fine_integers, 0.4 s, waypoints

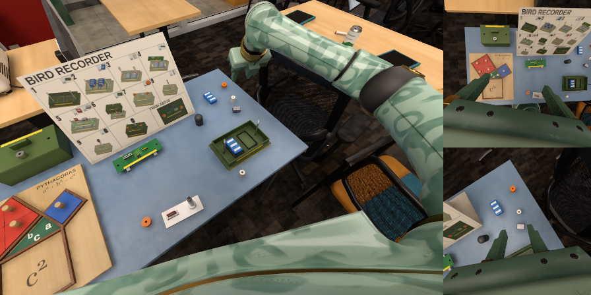R 636 -203 182, 43 3 -90, 7 -100 0, 42. L 371 330 443, 33 5 -94, 14 -99 -1, 110. Base. Camera 135 -16 558, 53 -13 -84, -23 -97 0
63641,-20279,18224,-30447,-1040,-6900,4219,37123,32988,44277,-30590,-2184,-5245,11000,0,0,0

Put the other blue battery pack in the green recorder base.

63618,-20317,10278,-30456,-1053,-7011,4219,36900,33028,36228,-30605,-2217,-5338,11000,-6,15,-3
